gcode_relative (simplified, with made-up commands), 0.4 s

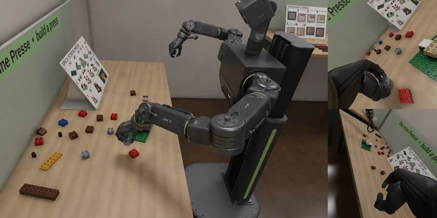R 310 -441 203, 0 -1 -100, 82 58 -1, 7, tips 15 26 91, 15 54 92, 5 37 63, -9 34 55, -18 33 50. L 567 192 89, 0 0 -100, -93 37 0, 25, tips 12 -21 104, 20 -58 105, 4 -58 105, -8 -35 48, -18 -35 43. Base. Camera 520 915 737, -10 -82 -56, -99 7 8

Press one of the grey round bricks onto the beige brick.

T1 G91 G1 X0.0 Y-0.4 Z-0.2 A0.0 B0.0 C0.0 S6.9
T2 G91 G1 X-27.3 Y-85.6 Z2.2 A-0.1 B0.0 C2.1 S10.0
